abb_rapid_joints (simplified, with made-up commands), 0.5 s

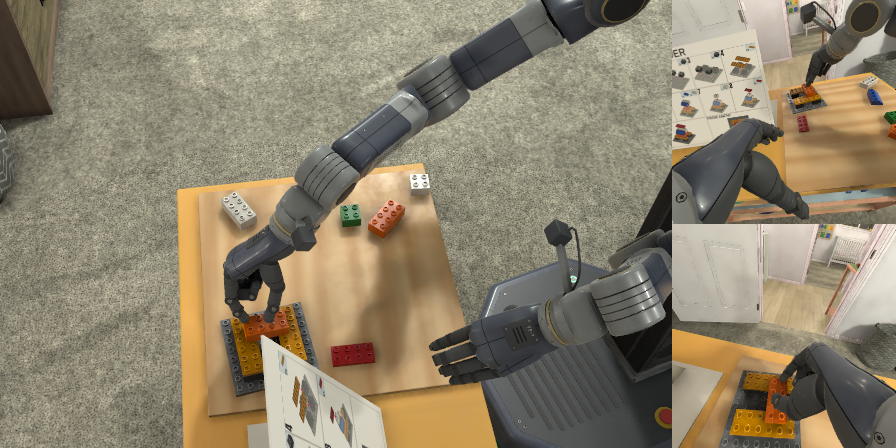R joints 9 56 -47 60 23 -62 65, 696 -44 83, 13 43 -89, 93 -37 -5, 9, tips 15 30 124, 15 64 125, 6 44 75, -10 40 66, -22 39 60. L joints -56 24 68 125 8 -101 -3, 430 120 119, 0 -43 -91, -100 -1 0, 96, tips 15 12 123, 21 -106 124, 4 -106 125, -13 -107 122, -28 -104 102. Torso joints 492. Base. Camera 799 536 1103, -21 -55 -81, -93 37 0
T_ROB_R: MoveAbsJ [9.4,55.7,-47.2,59.9,22.8,-62.3,64.7], v10, fine, tool0;
T_ROB_R: g_MoveTo 9.2;
T_ROB_R: Set_thumb [15.3,29.5,124.5];
T_ROB_R: Set_index [15.1,63.9,125.2];
T_ROB_R: Set_middle [6.3,43.6,74.6];
T_ROB_R: Set_ring [-10.1,40.4,65.9];
T_ROB_R: Set_little [-21.7,39.0,59.7];
T_ROB_L: MoveAbsJ [-56.5,23.7,68.0,124.6,7.6,-100.6,-3.4], v10, fine, tool0;
T_ROB_L: g_MoveTo 96.0;
T_ROB_L: Set_thumb [15.0,12.0,123.1];
T_ROB_L: Set_index [21.1,-105.7,124.2];
T_ROB_L: Set_middle [4.0,-106.2,125.3];
T_ROB_L: Set_ring [-12.6,-106.9,121.5];
T_ROB_L: Set_little [-28.2,-104.4,102.2];
Set_torso [492.0];
Set_base [0.0,0.0,0.0];

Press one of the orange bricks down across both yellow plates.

T_ROB_R: MoveAbsJ [10.4,59.0,-44.9,52.4,39.3,-58.9,40.2], v60, fine, tool0;
T_ROB_R: g_MoveTo 9.3;
T_ROB_R: Set_thumb [15.4,29.4,124.5];
T_ROB_R: Set_index [15.0,64.1,125.7];
T_ROB_R: Set_middle [6.3,43.5,74.6];
T_ROB_R: Set_ring [-10.1,40.4,66.0];
T_ROB_R: Set_little [-21.5,39.1,59.8];
Set_base [0.0,0.1,0.0];
